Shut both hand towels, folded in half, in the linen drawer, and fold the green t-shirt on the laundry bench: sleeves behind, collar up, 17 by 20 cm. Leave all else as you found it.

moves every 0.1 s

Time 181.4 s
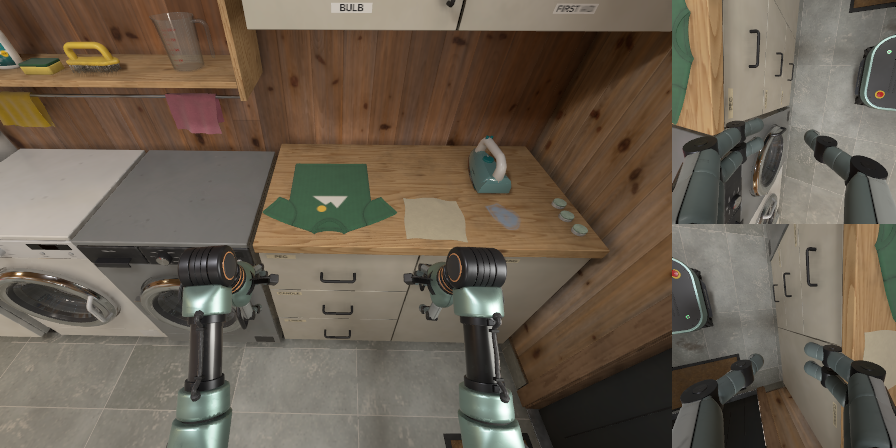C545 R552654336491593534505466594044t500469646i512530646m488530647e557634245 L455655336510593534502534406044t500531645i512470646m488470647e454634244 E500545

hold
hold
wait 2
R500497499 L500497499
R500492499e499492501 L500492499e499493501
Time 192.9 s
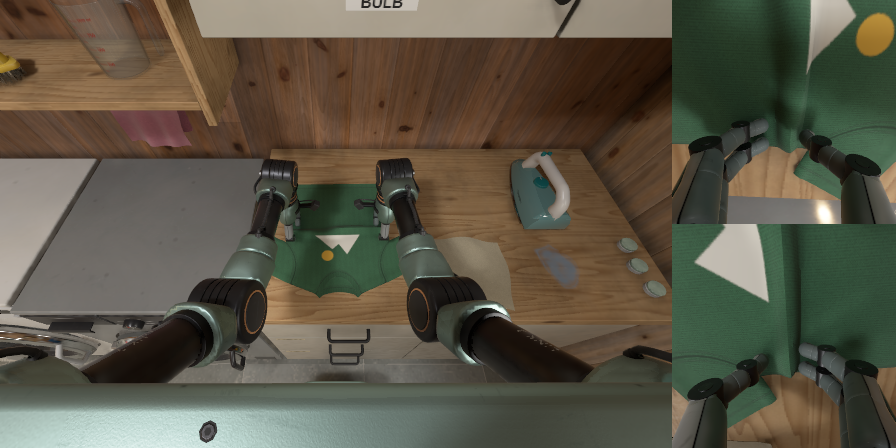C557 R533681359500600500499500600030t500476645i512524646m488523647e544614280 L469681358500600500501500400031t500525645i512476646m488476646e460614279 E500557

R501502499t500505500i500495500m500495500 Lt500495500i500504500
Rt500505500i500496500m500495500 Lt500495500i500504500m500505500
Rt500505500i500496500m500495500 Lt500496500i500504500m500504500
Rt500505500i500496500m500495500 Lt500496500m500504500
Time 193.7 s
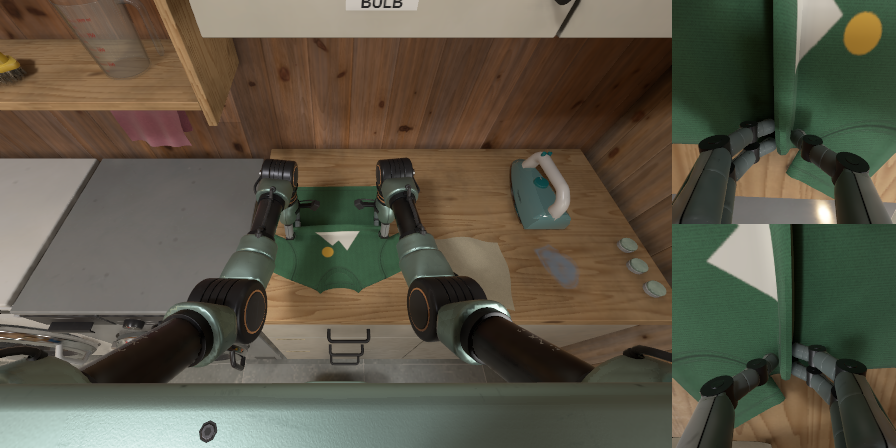C557 R534681359500600500499500600010t500486645i512514646m488513647e544614280 L469681358500600500501500400013t500515645i512484646m488485646e460614279 E500557

Rt500504500i500496500m500495500 Lt500496500i500503500m500504500
Rt500504500i500496500m500495500 Lt500496501i500503501m500504501
Rt500504500i500496500m500495500 L500503498t500496501i500503501m500504501
Rt500505500i500496501m500495500 Lt500496500i500504500m500505500
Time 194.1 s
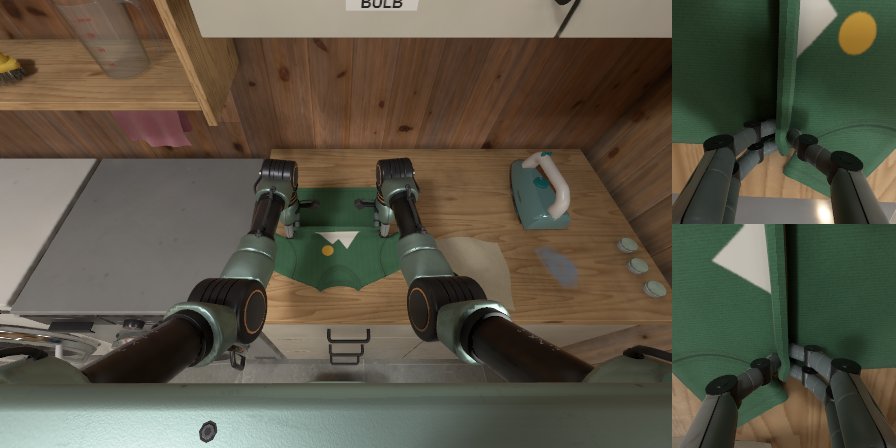C557 R534681359501600500499500600003t500489645i512511646m488509647e544614280 L469681358500600500501500400007t500511645i512486646m488489647e460614279 E500557

Rt500505500i500496501m500494500 L500503498t500495500i500505500m500506500
Rt500500499i500495500m500494499 Lt500494500i500505500m500506500
Rt500500499i500494499m500498499 L500502499t500499499i500505500m500506499
R500502498i500493499 Lt500500499i500506500m500504499
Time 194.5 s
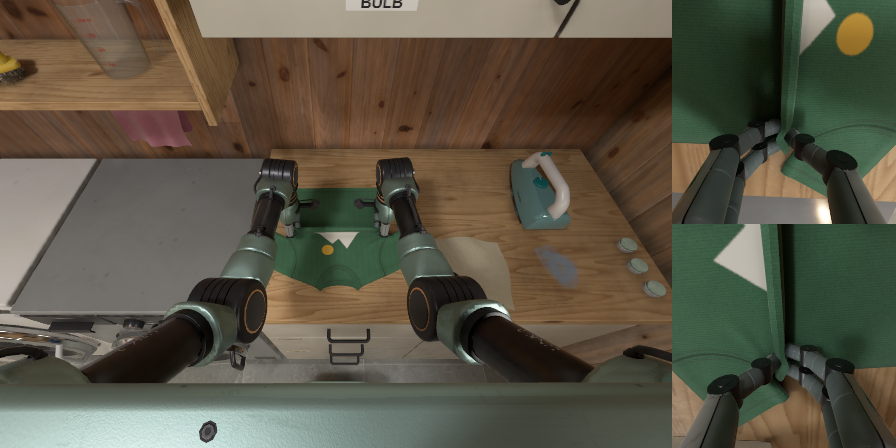C557 R534681359501600501499499600000t500489646i512507647m488506647e544614281 L469681358500600500501500400001t500509647i512490647m488492648e460614279 E500557

R500502498 Li500506500m500502499
Ri500496499m500499499 Li500506499
Rt500514494i500490495m500489495 Li500507499
Rt500526486i500481489m500480490 L500502496t500493497i500506498m500506498
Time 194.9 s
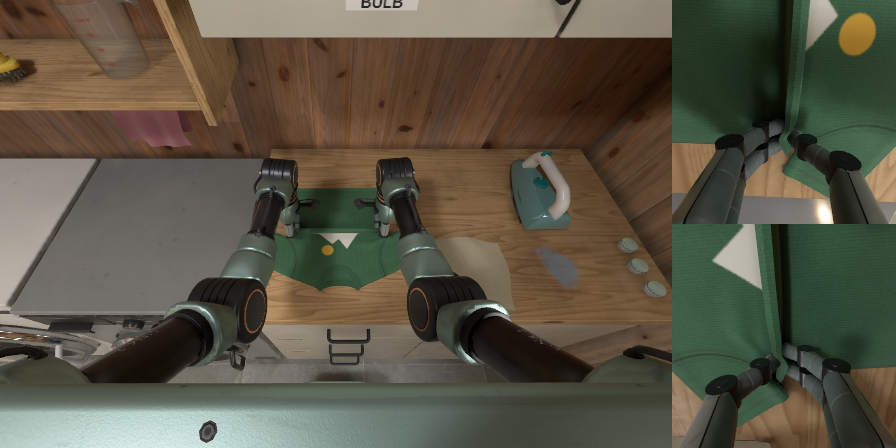C557 R534681359500600501499499600000t500488646i512505647m488506647e544614280 L469681358500600500501500400001t500511646i512494647m488493647e460614279 E500557

Rt500533478i500475484m500474485 Lt500480490i500515492m500516492
Lt500469481i500524486m500525486
L500502498t500466477i500526484m500526484
Lt500467478
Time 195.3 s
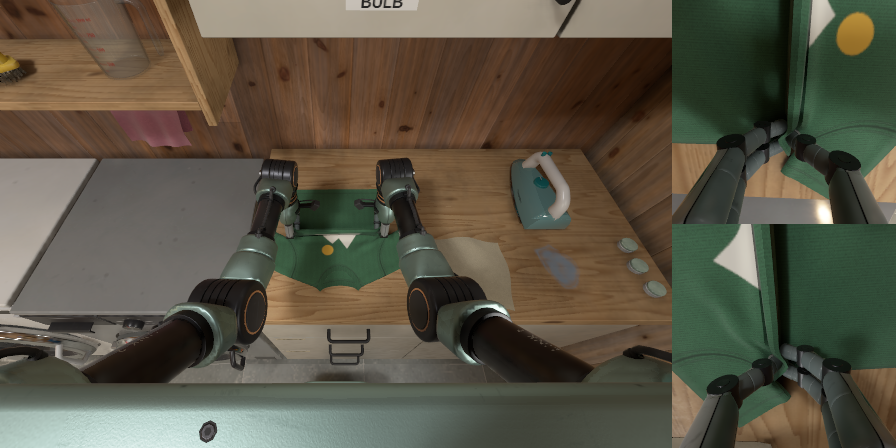C557 R534681359500600500499500600000t500491645i512503646m488503645e544614280 L470681357500600500501500400000t500509645i512496646m488495646e460614279 E500557

R500502498
L499502498t500468479
Ri500476486
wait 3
R500497497500500502500 L499497497500500499500
R500492495500500504500 L499492496500500497500
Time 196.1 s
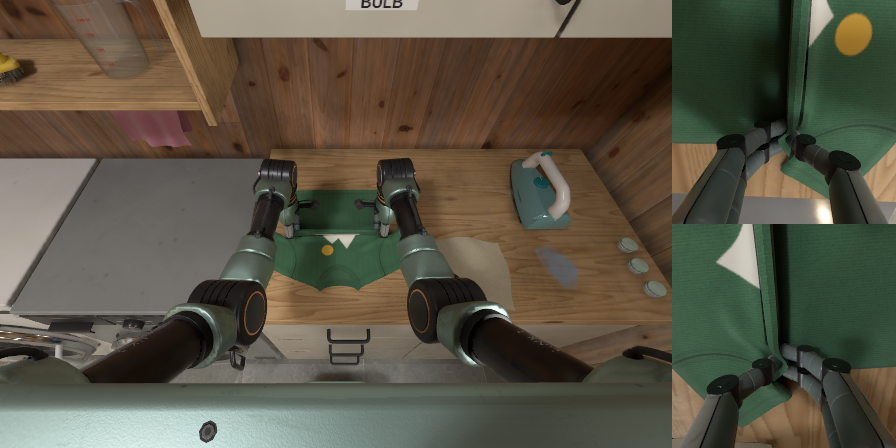C557 R533681359499600500499500600000t500491645i512503646m488503645e544614280 L469681357500600500501500400000t500509645i512496646m488495646e459614278 E500557

R501487493500500505500 L499487495501500495500
R501485493501499505500 L499484494501500495500
R501484492501499505500 L499483492501500495500
R500483492501500505500 L499482493501500495500
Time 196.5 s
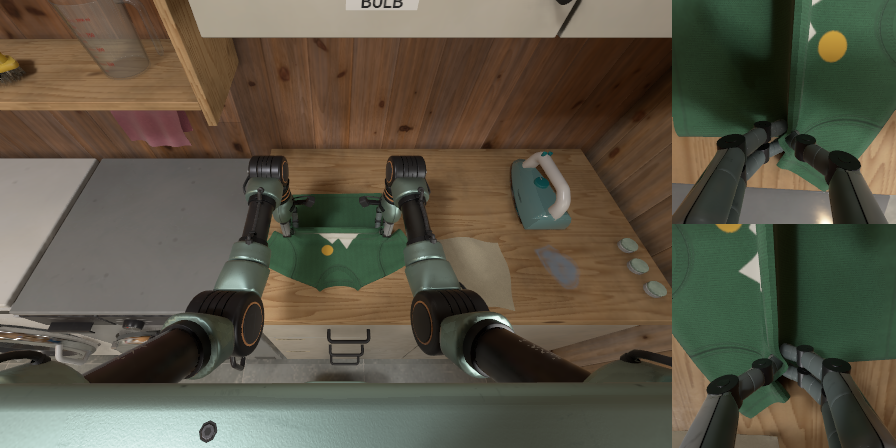C557 R534676356492600501499499600000t500491645i512503646m488503645e546617276 L469675355507600501501501400000t500509645i512496646m488495646e458617275 E500557

R500482491502501506500 L499482492502500494500
R500482491502501505500 L499482492502500495500
R500481490502500505500 L498482490503500495500
R500480490503500505500 L499481490503499495500
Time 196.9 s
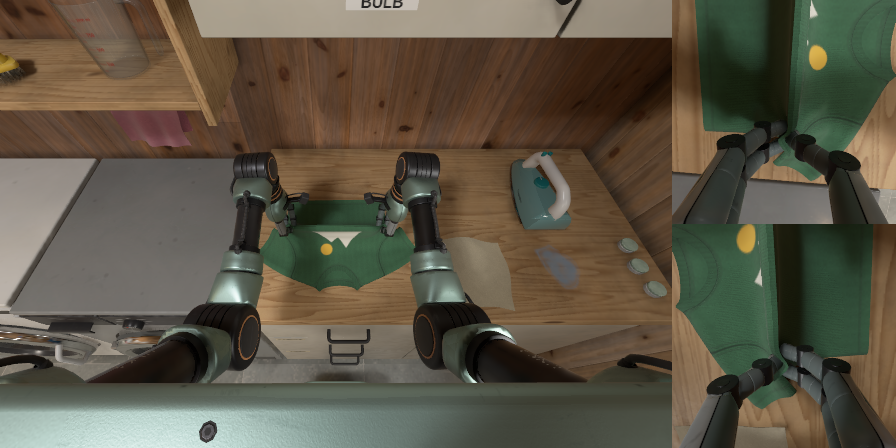C557 R533668353485599504500496600000t500491645i512503646m488503645e547620271 L469668352515599505501505400000t500509645i512496646m488495646e457620270 E500557

R501480489503501505500 L499480489503499495500
R501479489503501505500 L500479489503499495500
R501480489503500506500 L499480488503500494500
R501480489503500506500 L499480488503500494500
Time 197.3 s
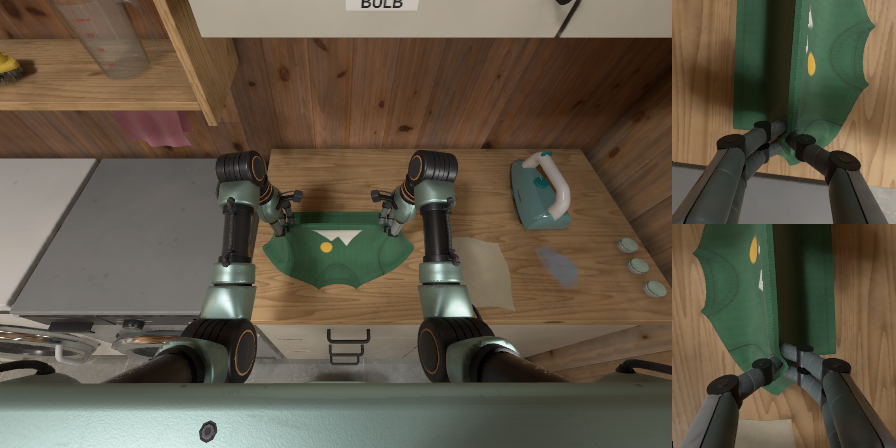C557 R533659348476597509501491600000t500491645i512503646m488503645e548623266 L469659347523597510503510401000t500509645i512496646m488495646e456623265 E500557

R500480488503501505500 L499480488503499495500
R500479488504501505500 L499480488503499495500
R500480488504502505500 L499480488504498495500
R501480488505502504500 L500480488505498496500
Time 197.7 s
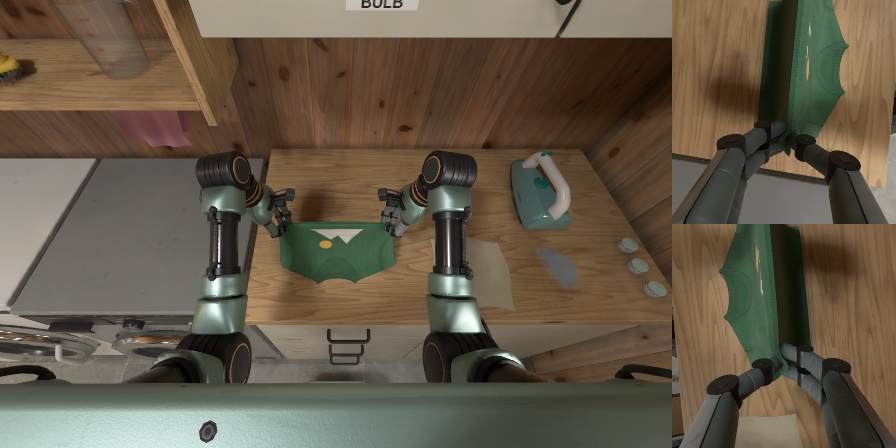C557 R533651344470594515504485599000t500491645i512503646m488503645e550625261 L469651343530594516506515401000t500509645i512496646m488495646e454625260 E500557

R500480488505502504500 L500481488505498496500
R500481488505502504500 L500481489505498496500
R500481489505502504500 L499481489505498496500
R500482489505501504500 L499482489505499496500m500526485
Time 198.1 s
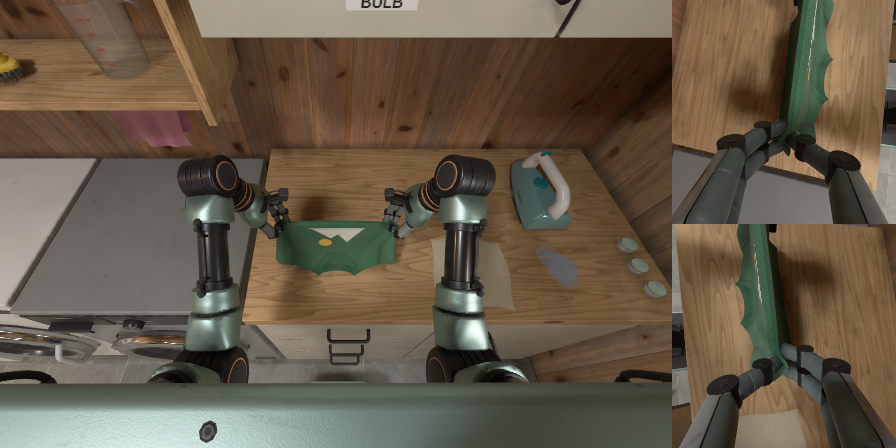C557 R533643340465591524508478597000t500491645i512503646m488503645e551627256 L469643339534591524510522403000t500509645i512496646m488495646e453627255 E500557

R500483490505501504500 L499483489505499497500
R500484490504502503500 L500484490504498497500
R501484490504502503500 L500485490504498497500
R500486491504501503500 L500486491504499497500
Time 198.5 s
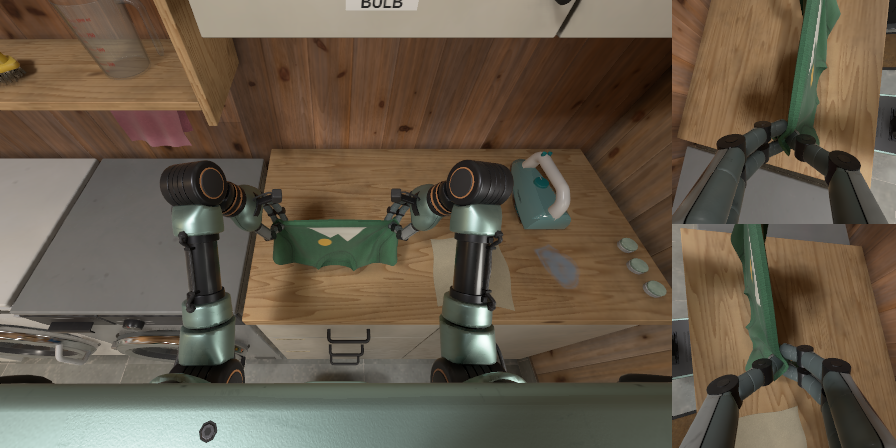C557 R534636336462587530511472595000t500491645i512503646m488503645e553628252 L469637335537588531513528405000t500509645i512496646m488495646e452628251 E500557

R500487492503501503500 L500487491504499497500
R500488492503501503500 L500488492503499497500
R500493494 L499493495
R500497497
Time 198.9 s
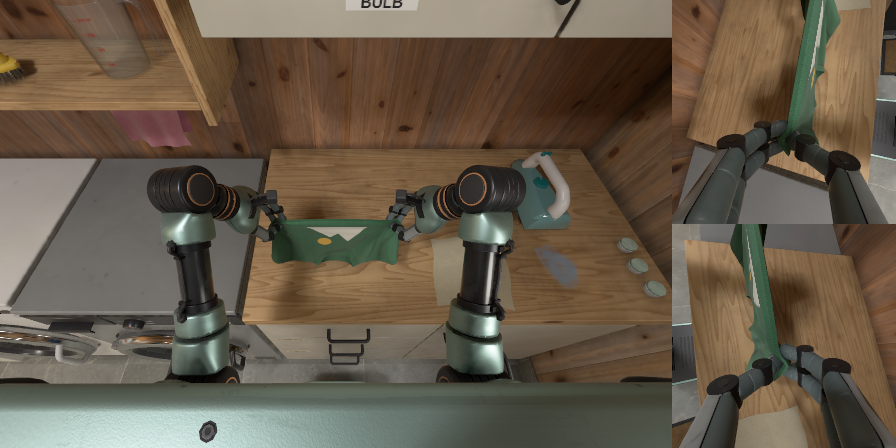C557 R533633334460585533513469594000t500491645i512503646m488503645e554629250 L469633333539585534515531406000t500509645i512496646m488495646e450629249 E500557

L500499499
hold
hold
hold
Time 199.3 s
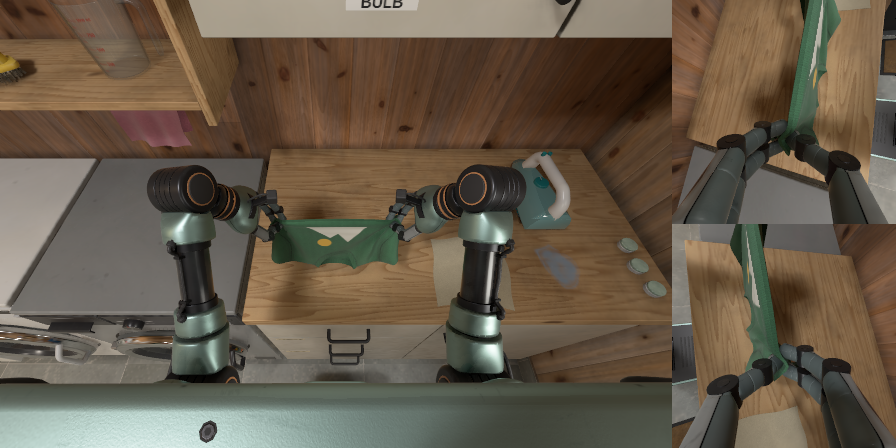C557 R533633334460585533513470594000t500491645i512503646m488503645e555629250 L469633333539586534515530406000t500509645i512496646m488495646e450629249 E500557

hold
hold
hold
hold
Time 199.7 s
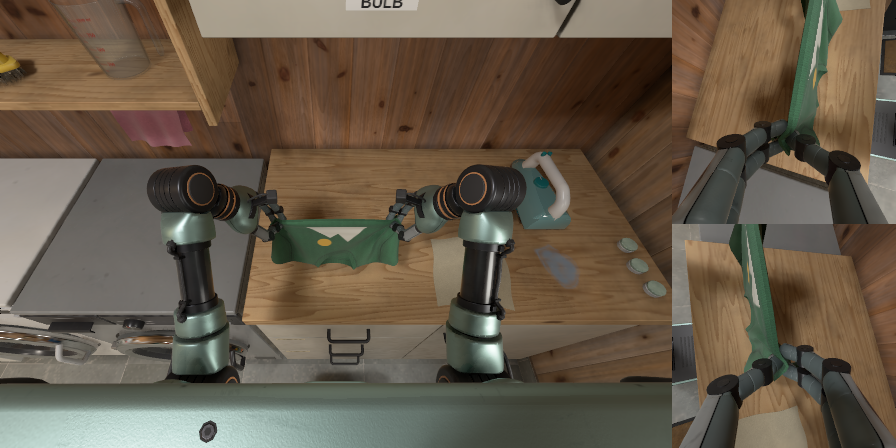C557 R533633334460585533513470594000t500491645i512503646m488503645e555629250 L469633333539585534515530406000t500509645i512496646m488495646e450629249 E500557

hold
hold
hold
hold
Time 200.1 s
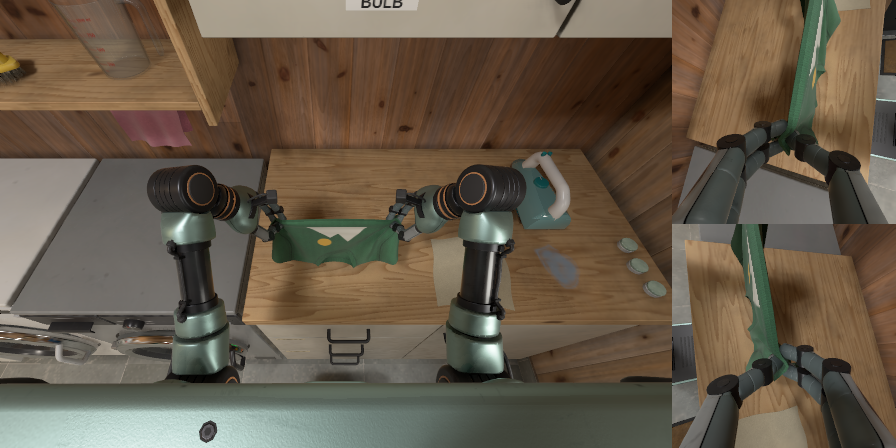C557 R533633334460585533513470594000t500491645i512503646m488503645e555629250 L469633333539585534515530406000t500509645i512497646m488495646e450629249 E500557

hold
hold
hold
hold
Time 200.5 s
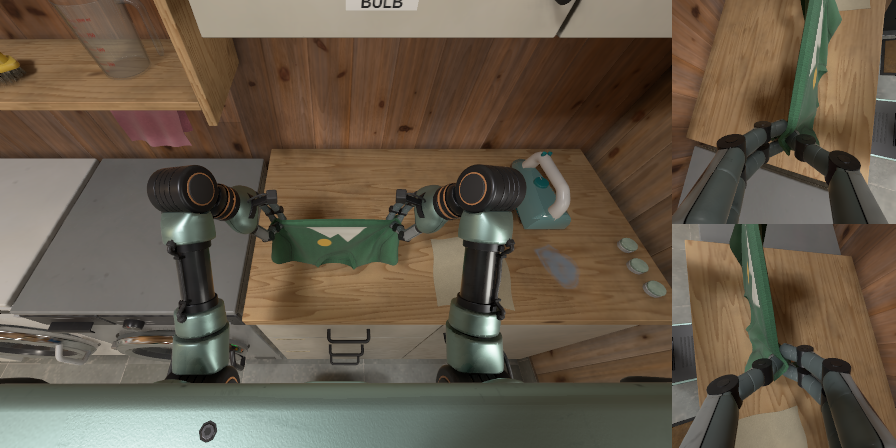C557 R533633334460585533513470594000t500491645i512503646m488503645e555629250 L469633333539585534515530406000t500509645i512497646m488495646e450629249 E500557

hold
hold
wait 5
R500504501499500499500 L500503501499500501500
R499509503498499498500 L500508503498501502500
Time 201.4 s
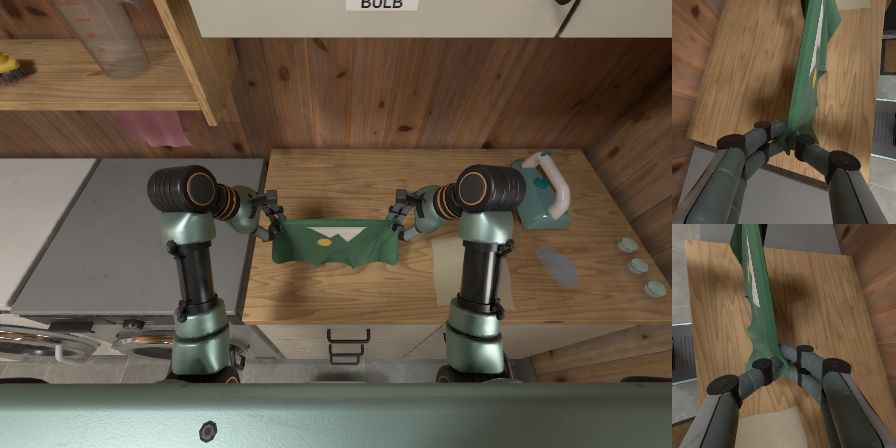C557 R534633334460586533513470595000t500491645i512503646m488503645e554629250 L469634334539586533515530406000t500509645i512497646m488495646e451629249 E500557

R499511505497499497500 L500511506497502503500
R499512507496499496500 L500512507496502503500
R499512508496498496500 L500512509496501504500
R499511510496498496500 L500511511496501504500
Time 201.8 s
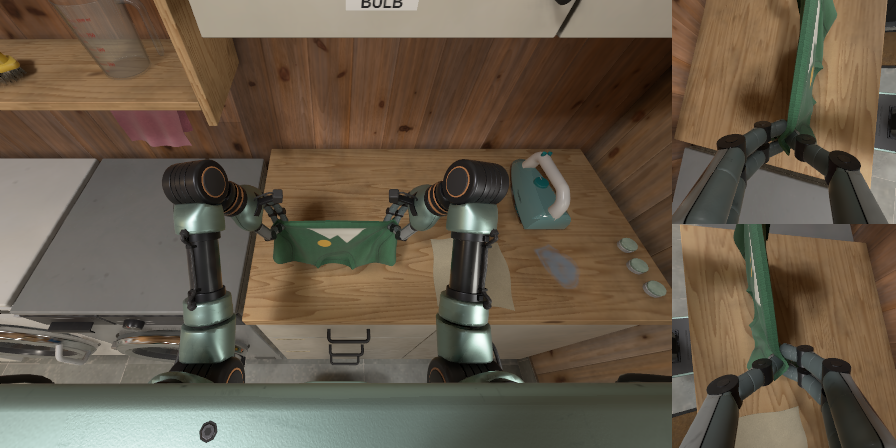C557 R533639337464589527509475596000t500491645i512503646m488503645e551628253 L469639337536589528511525404000t500509645i512497646m488495646e452628252 E500557

R500510512496499496500 L501509513496502504500
R500509515495499495500 L501509514495502505500
R500509517495498495500 L501509516495502505500
R501509517495498495500 L500509517495501505500
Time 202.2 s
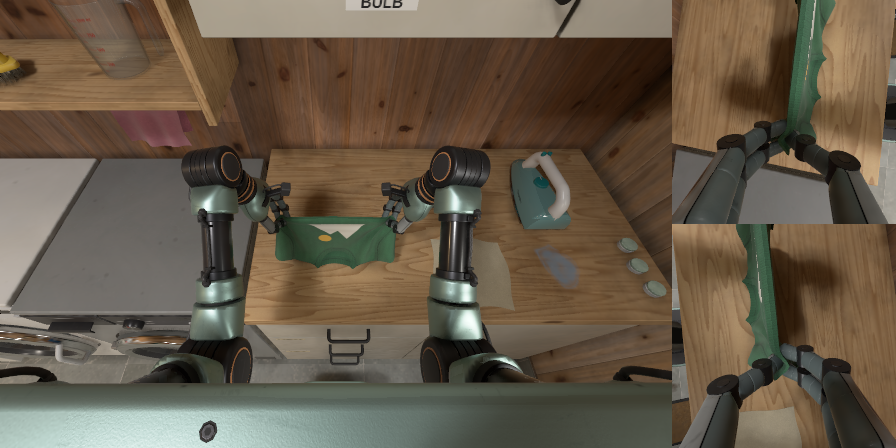C557 R533643344469593520506481598000t500491645i512503646m488503645e549625261 L469643343530593520507519402000t500509645i512497646m488495646e454625260 E500557

R501510516495499496500 L500510517496501504500
R500511515496499496500 L501511515496501504500
R500511514497499496500 L501511514496501504500
R500511514497499497500 L501511513497501503500
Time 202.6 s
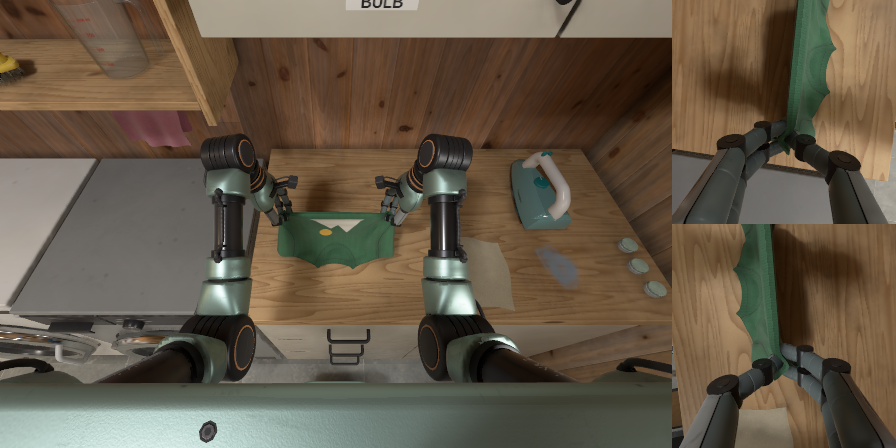C557 R533649350475596513503487599000t500491645i512503646m488503645e549622268 L469648350525596514505513401000t500509645i512497646m488495646e455622267 E500557

R500511513497499497500 L500511513497501503500
R500511512497499497500 L500511512497501503500
R500510511497499497500 L500510512497501503500
R501510510 L500510510498500502500
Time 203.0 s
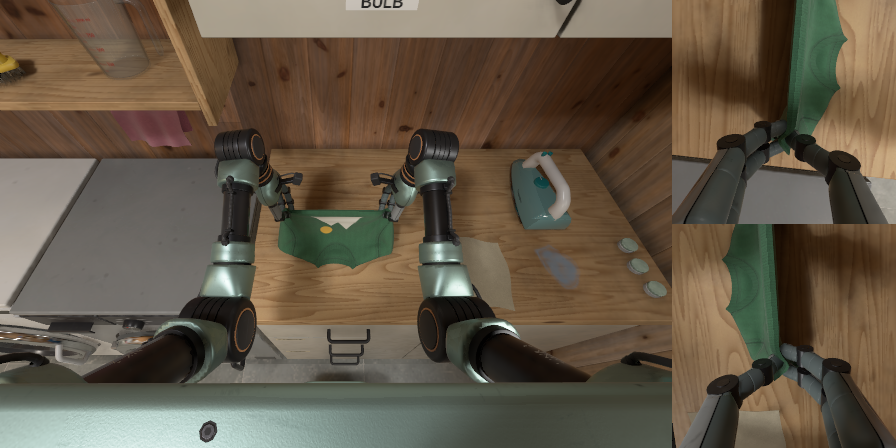C557 R533654355478597508501492600000t500491645i512503646m488503645e549619274 L469653355521597508503508400000t500509645i512497646m488495646e455619273 E500557

R501509509498500498500 L500509509498500502500
R500508507498500498500 L500508506498500502500
L500504503
hold
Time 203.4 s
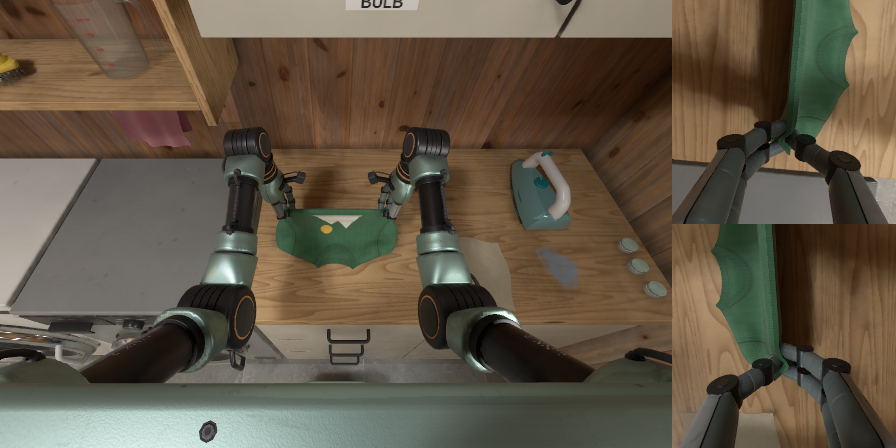C557 R533657359481598505501495600000t500491645i512503646m488503645e549617277 L469657358519598506502505400000t500509645i512497646m488496646e455616277 E500557

hold
R500499498
hold
hold
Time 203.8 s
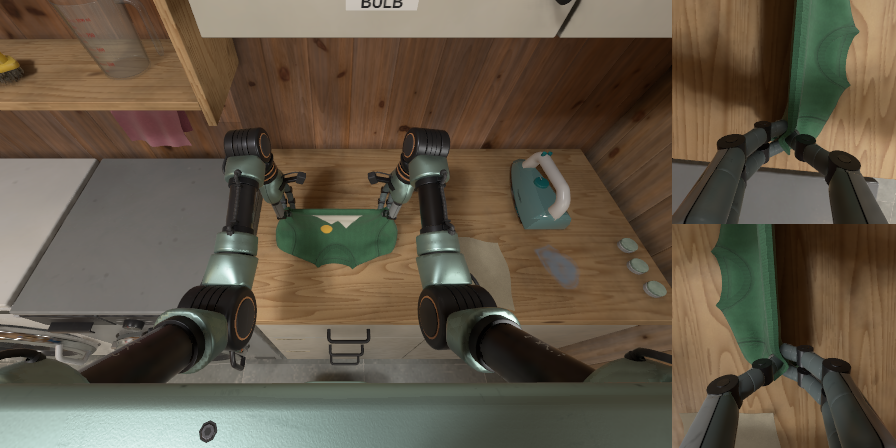C557 R533657359481598505501495600000t500491645i512503646m488503645e549617278 L469657358519598506502506400000t500509645i512497646m488495646e455617277 E500557

hold
hold
hold
hold
R500502503500500499500 L500502502
